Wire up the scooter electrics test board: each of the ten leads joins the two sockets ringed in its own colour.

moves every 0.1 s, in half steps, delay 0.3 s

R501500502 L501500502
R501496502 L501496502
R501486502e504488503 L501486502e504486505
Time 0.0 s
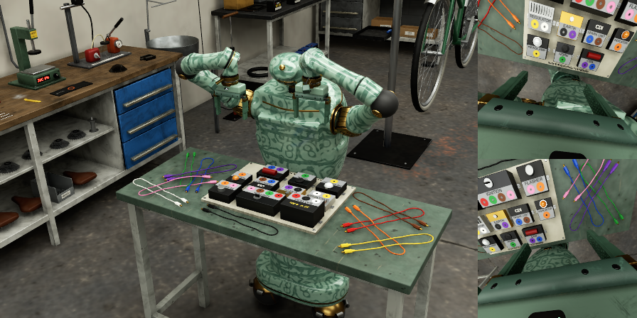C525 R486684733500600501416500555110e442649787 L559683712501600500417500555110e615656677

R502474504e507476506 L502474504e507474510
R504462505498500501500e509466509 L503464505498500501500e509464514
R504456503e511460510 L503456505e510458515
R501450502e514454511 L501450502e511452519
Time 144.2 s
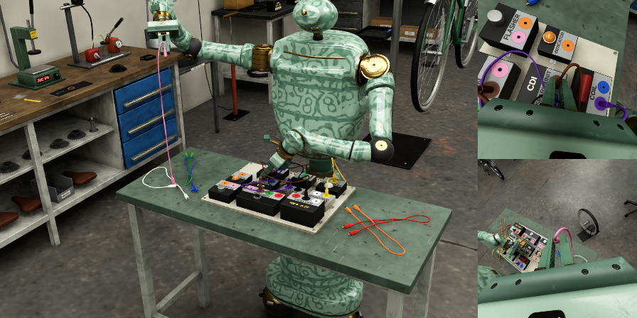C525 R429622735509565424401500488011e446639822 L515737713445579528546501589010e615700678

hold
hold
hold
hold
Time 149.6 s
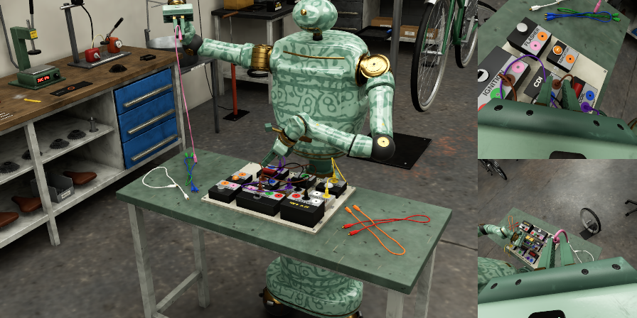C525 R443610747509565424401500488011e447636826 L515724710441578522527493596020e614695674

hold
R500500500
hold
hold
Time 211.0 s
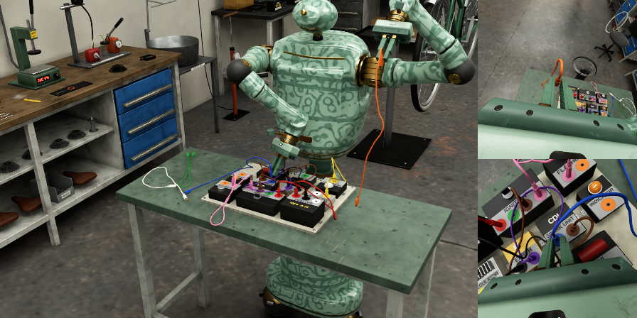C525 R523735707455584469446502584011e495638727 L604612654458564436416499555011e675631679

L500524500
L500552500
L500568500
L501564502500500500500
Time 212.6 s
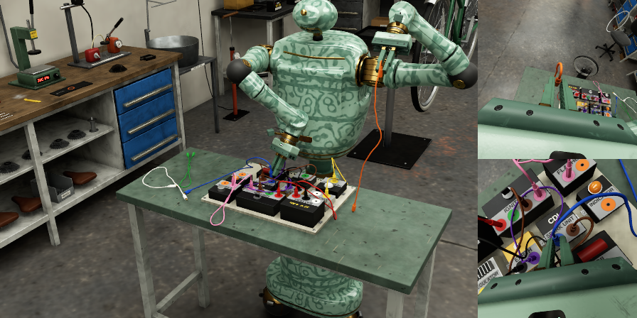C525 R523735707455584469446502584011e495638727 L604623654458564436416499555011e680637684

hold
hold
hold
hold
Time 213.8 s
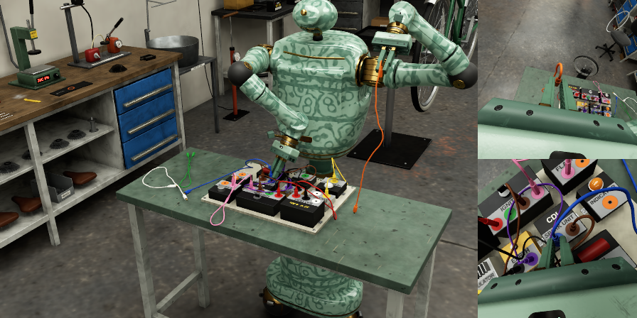C525 R523738707454583468446502584011e496640727 L604623654458564436416499555011e680637684

hold
R500514500
R500518500
R498522501
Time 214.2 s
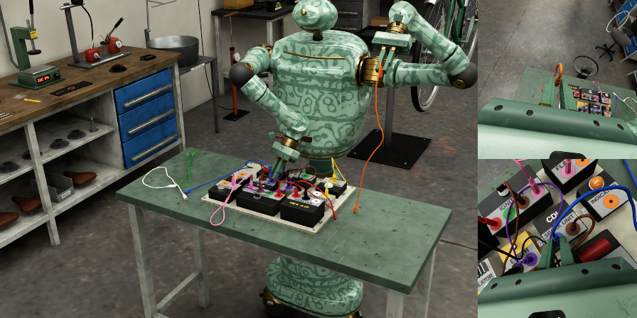C525 R523738707453582468446502584011e497641726 L604623654458564436416499555011e680637684

R498522501
hold
R498518501
hold
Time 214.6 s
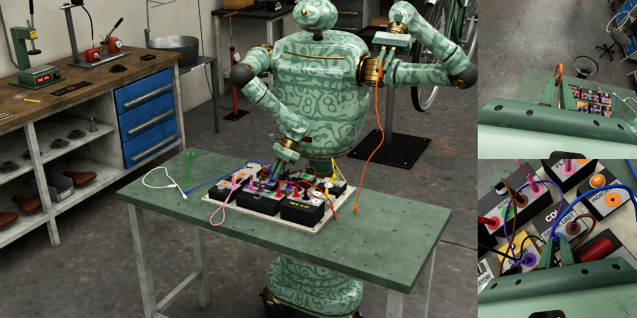C525 R523740707453582467446503584011e498642726 L605623655458564436416499555011e680637684

hold
R498510501
R499502503
R499498503
R499494503
hold
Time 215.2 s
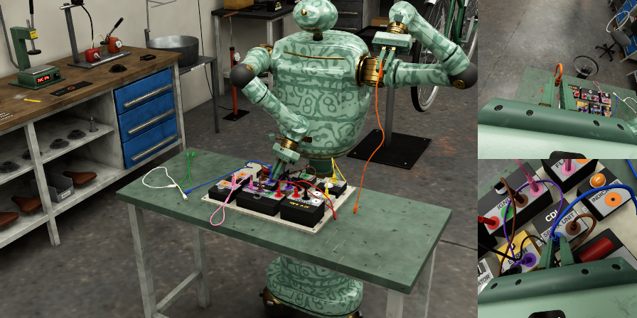C525 R523740707453582467446502584011e498642726 L605623654458564436416499555011e680637684

hold
R501492502499500503510
R501492502499500503509
R501496502
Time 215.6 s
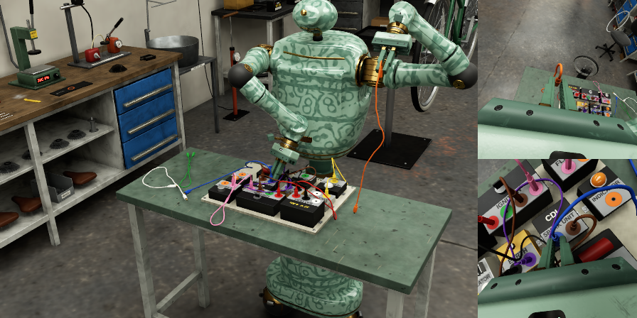C525 R523740707455583468445502584011e497642727 L604623654458564436416499555011e680637684

hold
R501494502 L500490500
R503478505 L500474500
R504462509498504497500 L503462501
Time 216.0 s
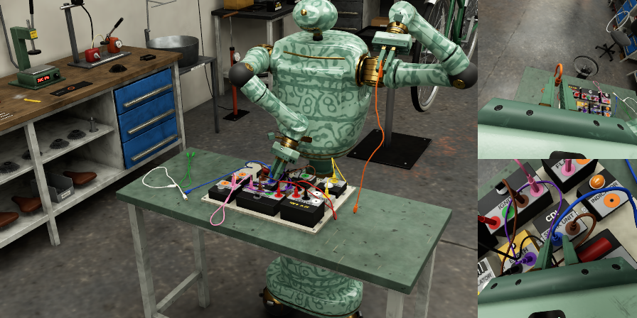C525 R523739707454583468445502584020e497641726 L604623654458564436416499555011e680637684

R501448509495508492500 L506456498
R498444511491516487500 L511456495
R492446510486522483500e451474524 L515460493
R487452509483526480520 L515470490
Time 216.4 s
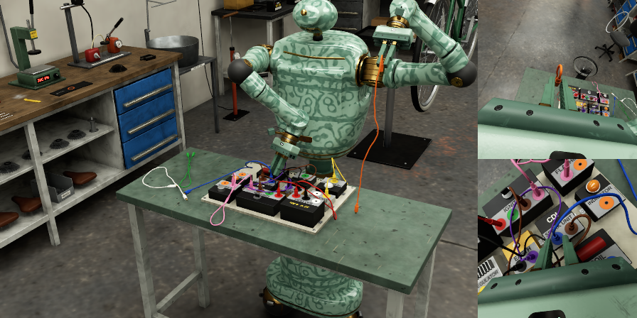C525 R524733708455583468447504585020e497638727 L605617654458564436416499555011e678635682

R479456509483526478500 L517478489
R472460509483526478500 L517486489
R467462507483528478500 L516490492
R465468508483528478500 L511502495
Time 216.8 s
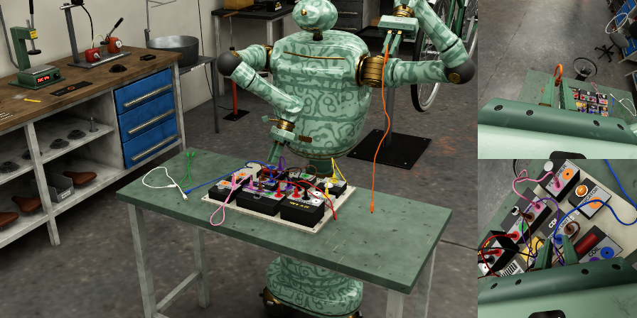C525 R522722710461585466463519591020e487631732 L608610652458564436416499555011e675631680

R461472506481528479500 L503514498
R458476506481526479500 L500532500
R456478505483526478500 L500552500
R454482506483528478500 L500560500
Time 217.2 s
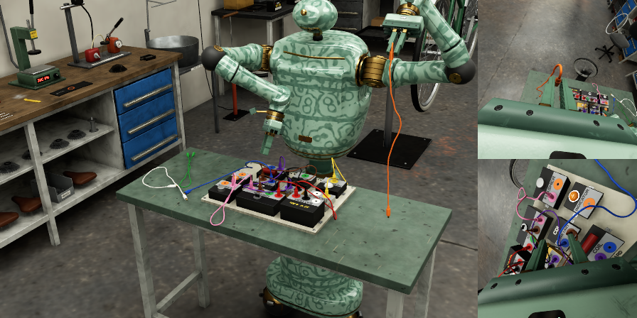C525 R514715711468587462487535593040e472629742 L611609650458564436416500555011e676632680

R454484506484528479500 L501552502500500500500
R453488504483526478500 L501534502
R450492504483526478500 L499516503
R450494504481528479500
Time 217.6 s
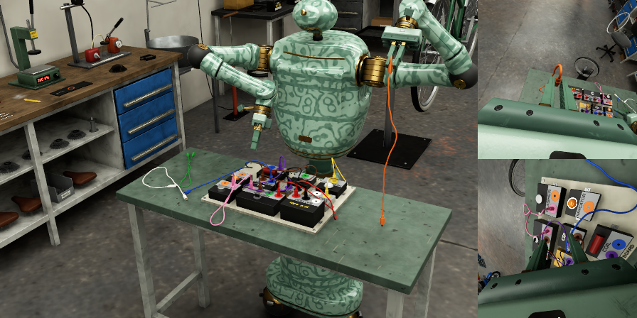C525 R505710713474587457512547587040e458630756 L611620650458564436416500554011e682638685

R449494502481528479500
R451498501483526478500 L500498500
R449500502483526478500
R449502502483528478500
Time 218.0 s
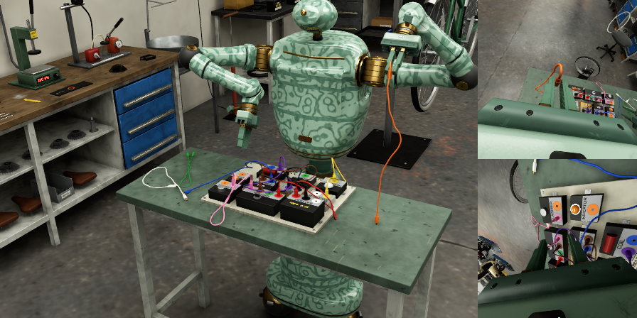C525 R494708713479584451537554576040e448635774 L610623650458564436416500555011e684640688

R451502501481528479500
R451504501481526479500
R451508501483526478500
R451510501483528478500
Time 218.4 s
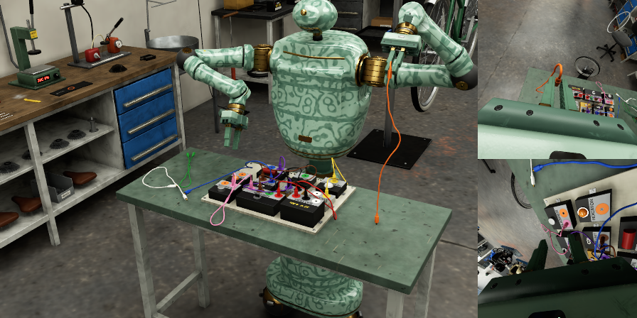C525 R483709714482581444560554559040e443642791 L610623650458564436416499555011e684640688

R451512501483528478500
R451512501481526479500
R455514501481524479500e508528545
R461514499485522481500e510546541
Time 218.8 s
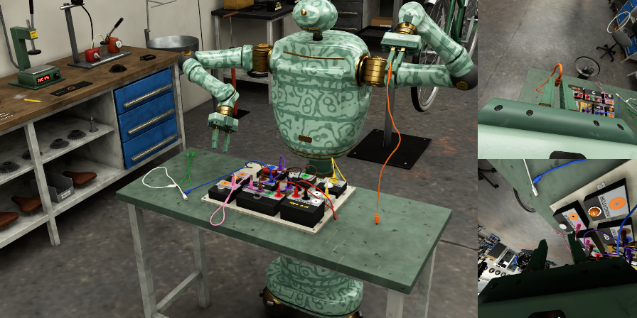C525 R472711714483576438578549539040e443648805 L610623650458564436416499555011e684640688

R464514500487520484500e514562541
R468514502489518486500e519566540
R469514501489518486500e521564536
R469514501487518484500e526566533
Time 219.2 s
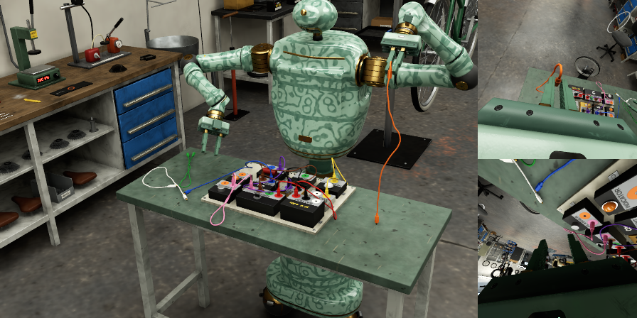C525 R463714714483571432590539519040e444655814 L610623650458564436416499555011e684640688

R471518500486518485500e528566529
R468520499486520485500e535572525
R466524498484524482500e547586522
R464532500484526479500e561598520
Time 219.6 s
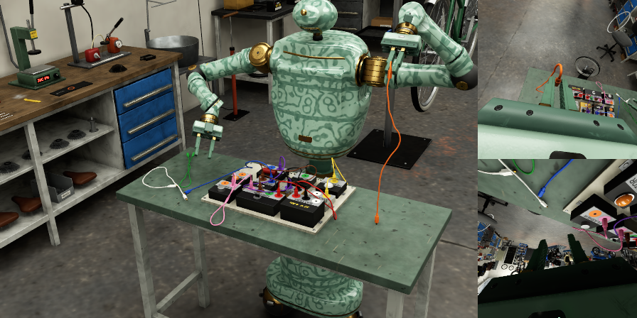C525 R456717714482568429595530503040e449668822 L611623650458564436416499555011e684640688

R465538501483528478500e575608513
R467540500481528479500e586606504
R474544500484526482500e589596495
R481544500487520484500e578576488
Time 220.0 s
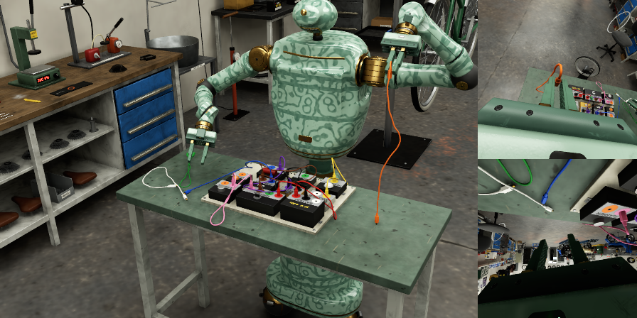C525 R449724714478562425598515484040e458686827 L611623650458564436416500555011e684640688

R490538499493512493500
R496528498
R499516498
R500506500
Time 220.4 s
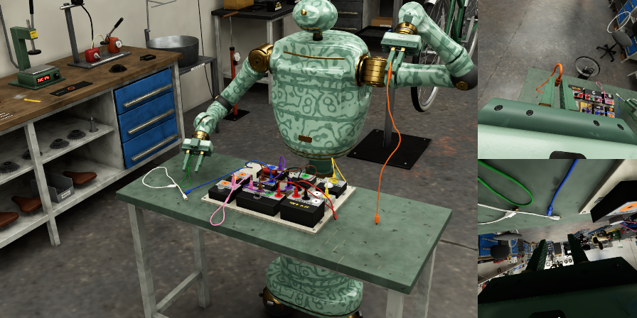C525 R444733714473558423595500467040e475705827 L611623650458564436416500555011e684640688

hold
hold
hold
hold
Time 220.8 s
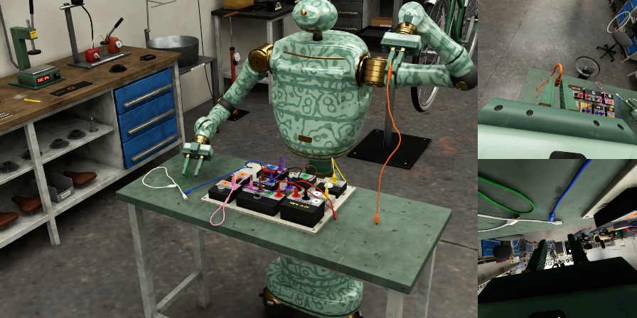C525 R444737714472558423594500466040e478708826 L610623650458564436416500555011e684640688

R495510489500500500488
R490524478
R489538476
R488546482
R492546488
R497538495
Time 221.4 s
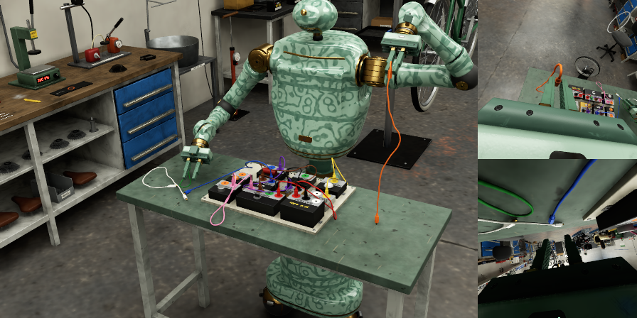C525 R443740711472558423594500467028e478709823 L611623650458564436416500554011e684640688

R499528498
R500518500
R500510500
hold
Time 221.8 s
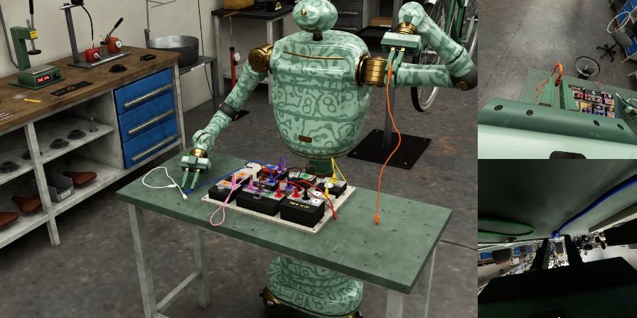C525 R441749709473558423594500467028e480711819 L610623650458564436416500555011e684640688

hold
R500500500499500498472
hold
hold
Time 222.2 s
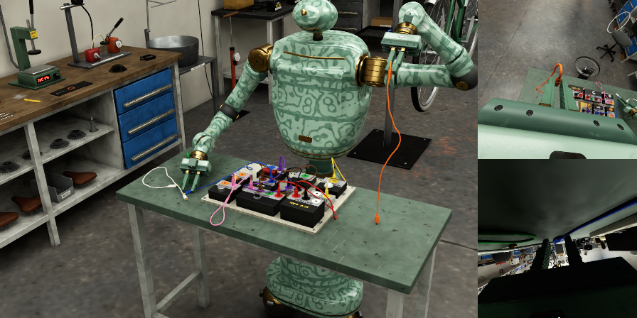C525 R441751709472557423594500467028e481712819 L611623650458564436416500555011e684640688

hold
hold
hold
hold
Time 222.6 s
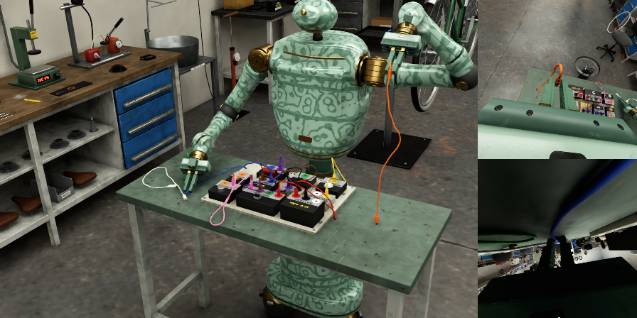C525 R441751709473557423594500467011e481712819 L611623650458564436416500555011e684640688

hold
R501484502
R501466502502500499500
R502452503501498487500
R506446506503498475500
R510444508505496468500
R512446511506496465500
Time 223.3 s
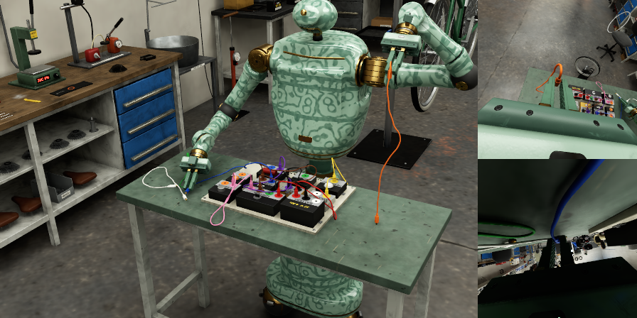C525 R441748709473558423594499466011e480711819 L610623650458564436416500555011e684640688

R516446514507498462500
R520446516508498461500
R524448518511498462500
R530450521514500462500
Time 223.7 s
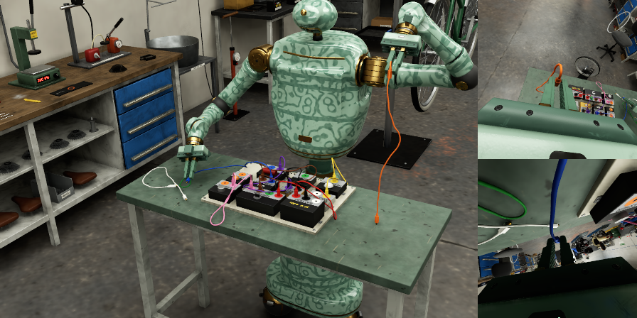C525 R443736711487564424593480468011e471704821 L610623650458564436416500555011e684640688

R536454522515502464500
R542458525516504466500
R548464526519504466500
R552470526522506467500
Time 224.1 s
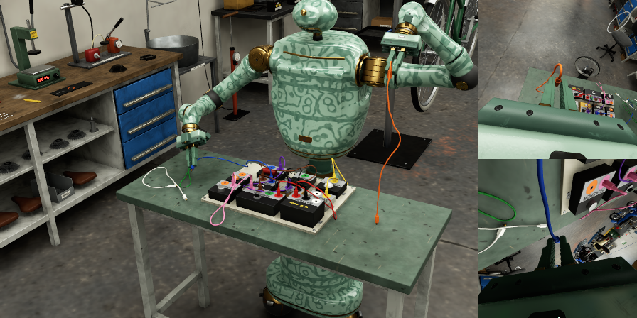C525 R448725714506571430584458465011e464697822 L610623650458564436416500555011e684640688

R557476525523508469500
R561482525523508469500
R561486525522510471500
R560492523523512473500
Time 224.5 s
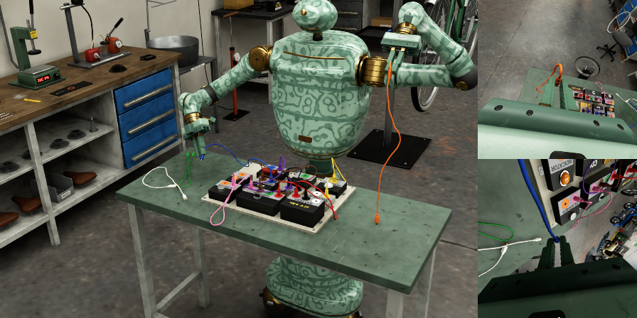C525 R458717719521576439570444455011e460691822 L610623650458564436416500554011e684640688

R562496522526514474500
R561498520527514475500
R561502520526516478500
R560504519526518478500
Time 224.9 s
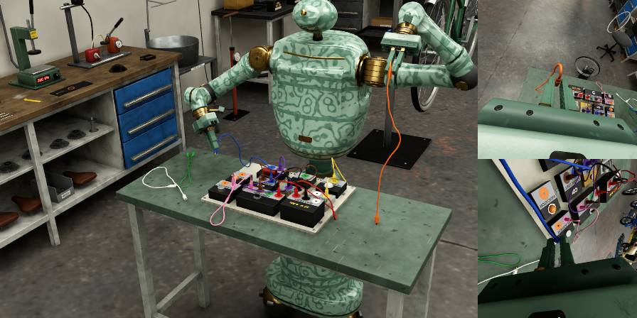C525 R471714724533580449553440440011e459690821 L610623650458564436416500555011e684640688

R559506517527518480500e511522481
R559508517529518482500e512524478
R557510515527520483500e511522481
R557512515527520483500
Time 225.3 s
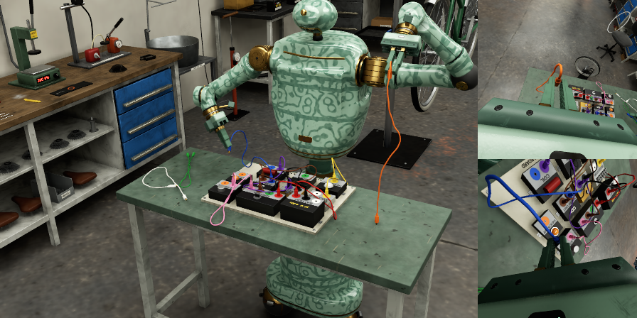C525 R484714729541582460535446424011e459692819 L610623650458564436416500555011e684640688

R554514513526522485500
R554516513527522487500
R551518512527522487500
R551520512529522486500
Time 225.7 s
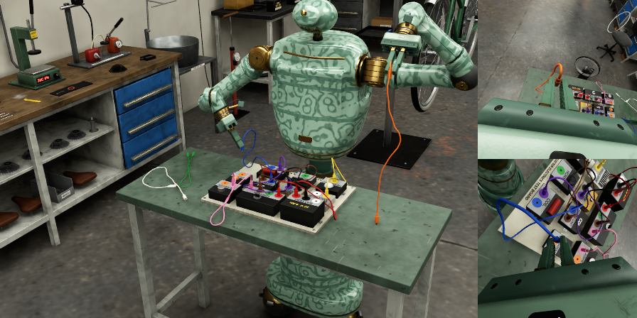C525 R496717732547583471516459410011e462697815 L610623650458564436416499555011e684640688

R549522513527524487500
R546524513526524488500
R545526511526524488500
R543530508527522490500
